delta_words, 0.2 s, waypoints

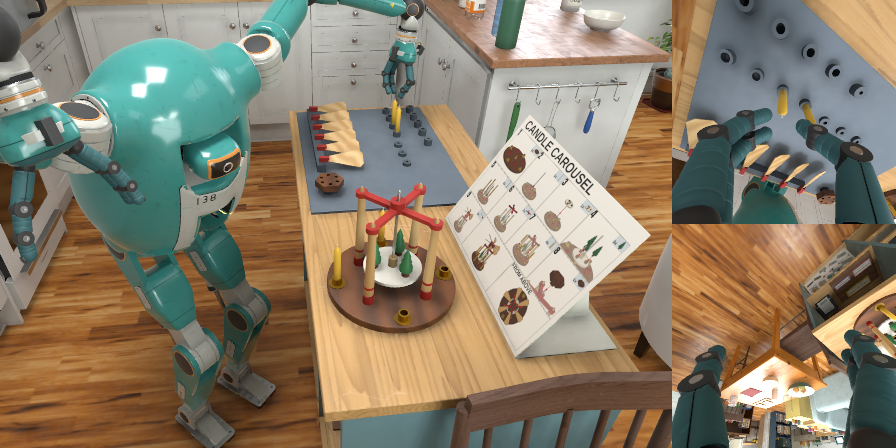R -320 389 529, 28 94 -20, 58 0 82, 126, tips 0 -75 146, 12 74 147, -12 74 147. L 187 598 1476, -11 99 -9, 60 -1 -80, 25, tips 0 22 145, 12 -21 147, -12 -21 146. Base. Camera 728, 0 60 80, 100 -1 0

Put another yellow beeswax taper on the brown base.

L down 1 near 1 open 1t500501501i500500500m500500500 B500500500
